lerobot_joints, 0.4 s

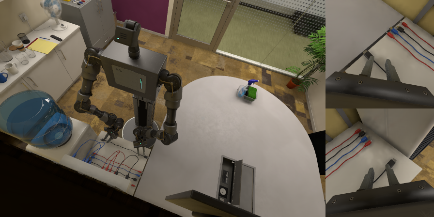R joints 37 14 -116 85 6 -93 135, 378 -150 794, 60 -37 -71, -53 -85 0, 33. L joints 38 17 -122 86 21 -91 125, 383 178 794, 61 36 -71, 52 -86 1, 33. Torso joints 942. Base. Camera 702 331 2128, -52 -8 -85, -33 94 11
{"right_j1.pos": 36.6, "right_j2.pos": 14.4, "right_j3.pos": -116.4, "right_j4.pos": 84.9, "right_j5.pos": 6.0, "right_j6.pos": -92.7, "right_j7.pos": 135.3, "right_grip.pos": 30, "left_j1.pos": 38.2, "left_j2.pos": 17.2, "left_j3.pos": -122.2, "left_j4.pos": 86.4, "left_j5.pos": 21.4, "left_j6.pos": -90.8, "left_j7.pos": 124.9, "left_grip.pos": 30, "t1.pos": 942.2, "forward.pos": 0.0, "left.pos": 0.0, "turn_left.pos": 0.0}

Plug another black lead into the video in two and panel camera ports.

{"right_j1.pos": 29.5, "right_j2.pos": 14.0, "right_j3.pos": -100.1, "right_j4.pos": 81.1, "right_j5.pos": 8.6, "right_j6.pos": -97.8, "right_j7.pos": 131.7, "right_grip.pos": 30, "left_j1.pos": 30.7, "left_j2.pos": 17.1, "left_j3.pos": -105.1, "left_j4.pos": 82.8, "left_j5.pos": 23.1, "left_j6.pos": -96.4, "left_j7.pos": 121.7, "left_grip.pos": 30, "t1.pos": 942.1, "forward.pos": 0.1, "left.pos": 0.0, "turn_left.pos": 0.0}
